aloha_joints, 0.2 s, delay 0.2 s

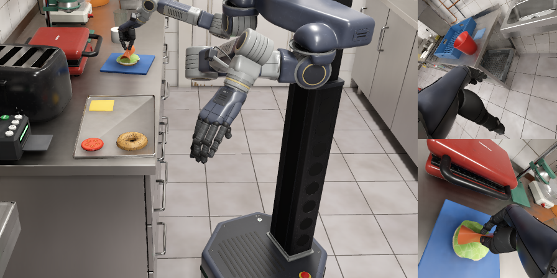R joints 100 69 -68 72 55 -67 12, 346 -711 82, 0 0 -100, 67 -74 0, 0, tips 16 40 124, 22 56 126, 6 44 74, -10 40 66, -21 39 59. L joints -20 92 59 104 -68 -98 -51, 461 388 263, 0 0 -100, -90 -43 0, 96, tips 15 12 123, 21 -106 124, 4 -106 125, -13 -107 122, -28 -104 102. Torso joints 561. Base. Camera 878 1238 861, -37 -77 -53, -91 41 4
[-0.350, 1.608, 1.035, 1.814, -1.186, -1.714, -0.891, 1.00, 0.015, 0.012, 0.123, 0.021, -0.106, 0.124, 0.004, -0.106, 0.125, -0.013, -0.107, 0.122, -0.028, -0.104, 0.102, 1.754, 1.209, -1.180, 1.256, 0.960, -1.169, 0.214, 0.00, 0.016, 0.040, 0.124, 0.022, 0.056, 0.126, 0.006, 0.044, 0.074, -0.010, 0.040, 0.066, -0.021, 0.039, 0.059, 0.561, 0.000, 0.000, 0.000]

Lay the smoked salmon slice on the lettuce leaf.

[-0.351, 1.607, 1.035, 1.815, -1.185, -1.713, -0.891, 1.00, 0.015, 0.012, 0.123, 0.021, -0.106, 0.124, 0.004, -0.106, 0.125, -0.013, -0.107, 0.122, -0.028, -0.104, 0.102, 1.756, 1.195, -1.191, 1.256, 0.943, -1.155, 0.225, 0.00, 0.018, 0.043, 0.123, 0.021, 0.055, 0.125, 0.006, 0.043, 0.074, -0.010, 0.040, 0.067, -0.021, 0.039, 0.059, 0.562, 0.000, 0.000, 0.000]
